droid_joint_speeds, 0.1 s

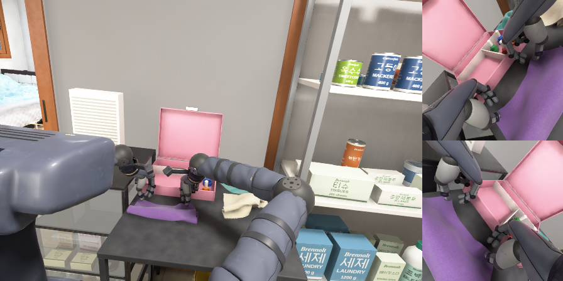R joints 117 43 -116 94 87 -53 40, 620 -194 24, -3 -1 -100, 97 24 -4, 17, tips 15 31 124, 24 63 125, 6 61 125, -10 40 65, -22 40 58. L joints 104 13 -99 73 86 -58 34, 641 -36 24, -3 2 -100, -86 50 4, 17, tips 15 -31 124, 24 -63 125, 6 -62 125, -10 -41 64, -22 -39 58. Torso joints 452. Base. Camera -154 -187 545, 94 -10 -33, -7 -99 9

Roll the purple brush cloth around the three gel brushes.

[0.01, 0.00, 0.01, -0.01, 0.02, -0.01, -0.02, 0.83, 0.000, 0.000, 0.000, 0.000, 0.000, 0.000, 0.000, 0.011, 0.004, 0.000, 0.000, 0.000, 0.000, 0.000, 0.000, 0.01, 0.01, 0.01, -0.01, 0.01, -0.01, -0.02, 0.83, 0.000, 0.000, 0.000, 0.000, 0.000, 0.000, 0.000, 0.000, 0.000, 0.000, 0.000, 0.000, 0.009, 0.003, 0.010, 0.000, 0.000, 0.000, 0.00]
